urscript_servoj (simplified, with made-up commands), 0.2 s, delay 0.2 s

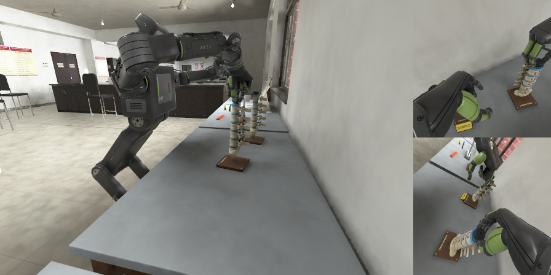R joints 113 48 -98 95 121 -64 -26, 483 -140 292, 0 0 -100, 33 94 0, 21, tips 13 30 124, 25 67 125, 6 64 124, -10 40 60, -21 39 54. L joints 98 48 -77 121 76 -70 80, 455 72 291, -3 -41 -91, -100 8 0, 32, tips 15 -14 124, 15 -79 125, 7 -44 74, -10 -40 66, -22 -40 59. Torso joints 377. Base. Camera 565 -941 391, -24 92 -31, 97 25 -1
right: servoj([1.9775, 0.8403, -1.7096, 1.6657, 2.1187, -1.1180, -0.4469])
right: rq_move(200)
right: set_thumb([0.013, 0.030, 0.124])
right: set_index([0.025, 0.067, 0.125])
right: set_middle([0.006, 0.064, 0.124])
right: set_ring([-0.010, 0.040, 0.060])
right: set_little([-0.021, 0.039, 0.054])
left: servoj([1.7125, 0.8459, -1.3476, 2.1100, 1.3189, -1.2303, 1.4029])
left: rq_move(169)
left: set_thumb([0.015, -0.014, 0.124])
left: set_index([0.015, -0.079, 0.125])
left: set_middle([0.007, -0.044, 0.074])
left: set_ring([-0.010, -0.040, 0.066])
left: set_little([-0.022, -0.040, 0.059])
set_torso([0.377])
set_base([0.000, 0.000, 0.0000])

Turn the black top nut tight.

right: servoj([2.2382, 0.8346, -1.9589, 1.9482, 1.6503, -0.9835, 0.6320])
right: rq_move(239)
right: set_thumb([0.019, 0.048, 0.118])
right: set_index([0.023, 0.057, 0.123])
right: set_middle([0.006, 0.057, 0.121])
right: set_ring([-0.010, 0.041, 0.057])
right: set_little([-0.021, 0.040, 0.052])
left: servoj([1.7114, 0.8464, -1.3483, 2.1094, 1.3180, -1.2294, 1.4021])
left: rq_move(168)
left: set_thumb([0.015, -0.014, 0.125])
set_base([0.000, 0.000, 0.0003])
